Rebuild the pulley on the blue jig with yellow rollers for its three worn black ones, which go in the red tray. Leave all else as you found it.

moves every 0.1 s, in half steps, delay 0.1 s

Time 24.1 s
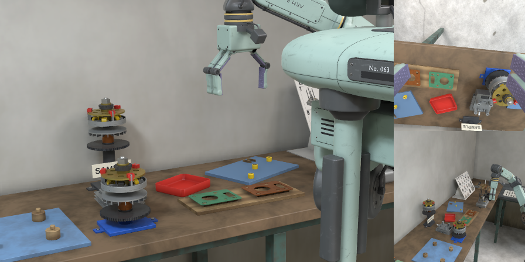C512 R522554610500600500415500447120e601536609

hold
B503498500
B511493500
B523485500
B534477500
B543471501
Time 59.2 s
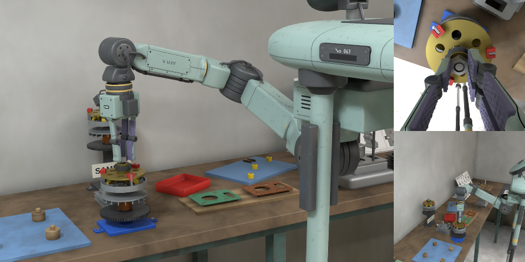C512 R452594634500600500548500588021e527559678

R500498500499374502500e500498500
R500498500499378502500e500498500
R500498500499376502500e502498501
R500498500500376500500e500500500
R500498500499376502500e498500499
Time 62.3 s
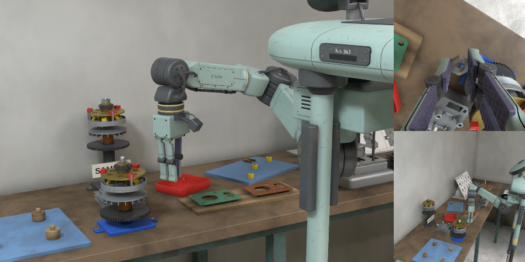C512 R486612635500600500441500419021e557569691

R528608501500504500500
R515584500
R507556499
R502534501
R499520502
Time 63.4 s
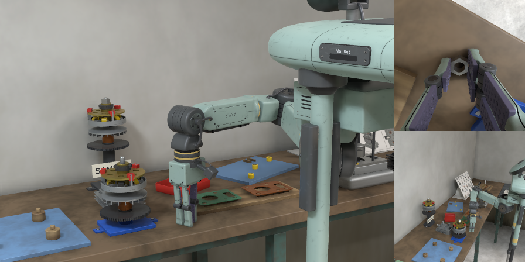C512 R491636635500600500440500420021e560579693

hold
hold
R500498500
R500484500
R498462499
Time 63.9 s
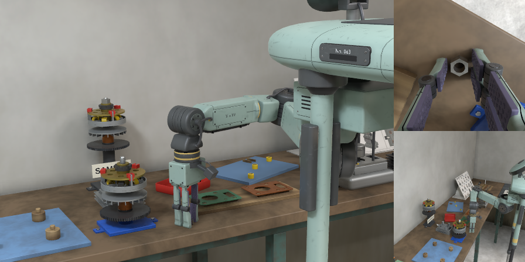C512 R491636635500600500440500420032e561579693

R497426501
R496398500500502500500
R488376501501506498500
R478368499499512497540
R464370497498518499540
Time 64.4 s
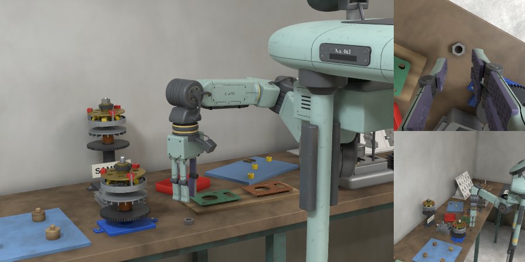C512 R490613636500600501438501422032e558566691

R451380498500526500540
R424394499500534500540
R400420498500536500540
R381454498500528500540
R374488497500518500540
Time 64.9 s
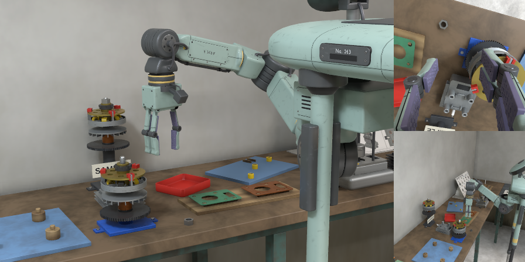C512 R472586635500600500420500440066e542550680

R398532499502510501540
R428560499502504501540
R461564500501500503532e477520498
R485550500501500503500e496514505
R498528499
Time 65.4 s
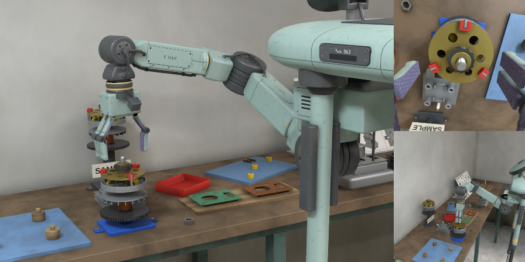C512 R452595634501600500417501445110e530553676

R500510500
hold
hold
hold
R500512500
R502524501
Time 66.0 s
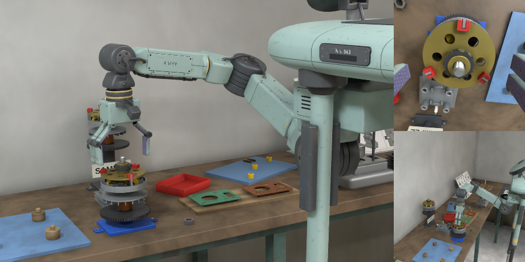C512 R452598634500600500416500445120e530554677

R502536501
R500538500
R500530500
R500520500
R500510500
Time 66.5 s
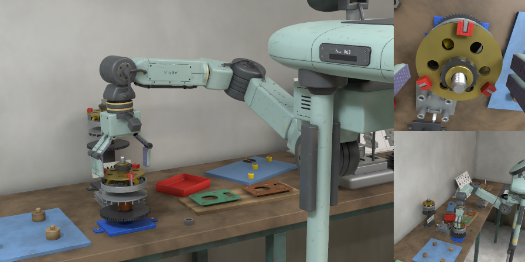C512 R452606635500600500416500445120e530558679

R500504500
hold
R500500500500500500478
hold
hold
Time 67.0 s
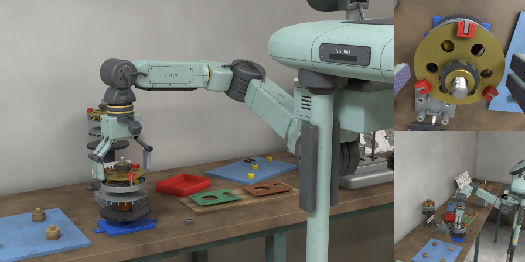C512 R452607634500600500416500445114e530558679

hold
hold
hold
hold
hold
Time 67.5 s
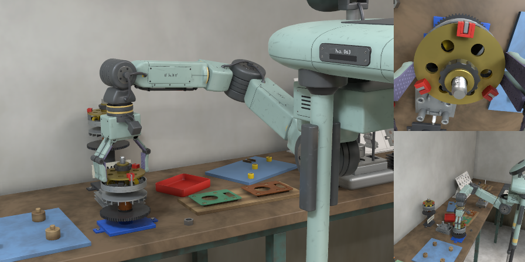C512 R452607635500600501416501445107e530558679

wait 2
R500488500
R500476500
R500462500
R500456500
R500454500
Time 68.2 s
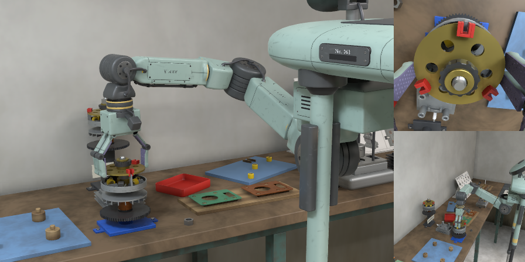C512 R452602635500600500416500445107e530555678

R503452499
R509454500
R520456500
R541466501
R561474501
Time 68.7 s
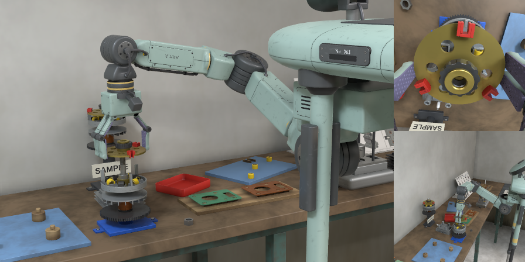C512 R455591635500600500416500445107e533551677

R569486502
R574492502
R572498501
R572504501
R567518501
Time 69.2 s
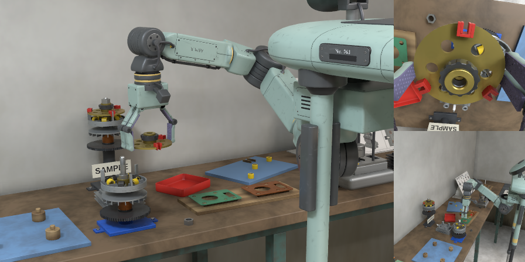C512 R473589635500600501416500445107e548550683

R563532501
R552546501
R541554501
R533564499
R524566500e525524513
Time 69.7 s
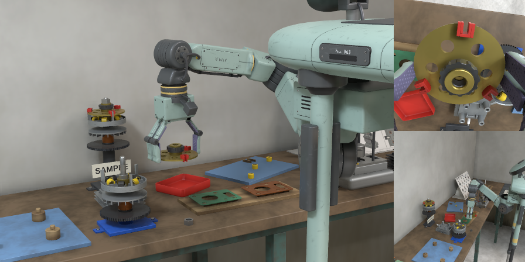C512 R487599635500600501416500445107e559557688

R520568500
R515566500
R512570499
R506568501
R504570500
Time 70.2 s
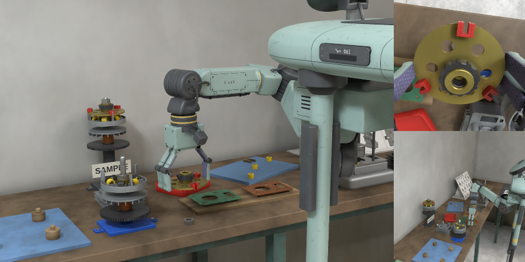C512 R491618635500600500416500445107e562564691

R504566500
R503552499
R500536500
R500516500
hold
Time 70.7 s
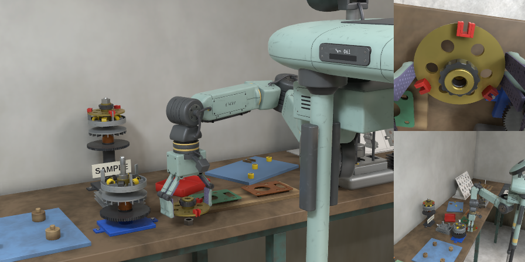C512 R491632635500600500416501445107e561570692

hold
hold
R500506500
R501516498
R501522498
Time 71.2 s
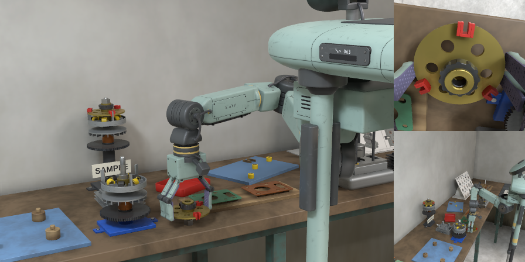C512 R491634635500600500416500445107e561571692

R500520500
R500514500
R500510500
hold
hold
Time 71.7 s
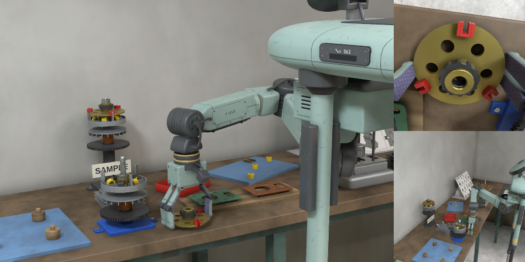C512 R491637635500600501417501445107e561572692

R500504500500500500510
R500504500500500500508
hold
R500500500
R500496500
